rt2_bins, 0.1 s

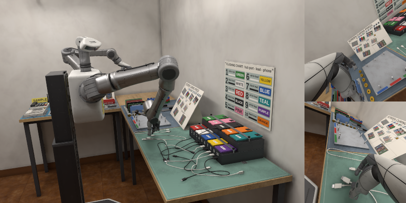R 415 -35 32, -15 3 -99, 60 80 -7, 12, tips 16 31 122, 18 70 123, 7 47 80, -11 43 72. L 356 449 333, 0 0 -100, -100 0 0, 104, tips 9 10 133, 25 -112 135, 6 -113 135, -11 -113 131. Base. Camera 86 -1536 633, 22 95 -24, 97 -24 -5

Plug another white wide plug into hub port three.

0 125 130 122 126 130 128 226 128 128 128 128 128 128 128 128 128 128 128 128 128 128 128 128 128 128 0 128 128 128 128 128 128 128 128 128 128 128 128 128 128 128
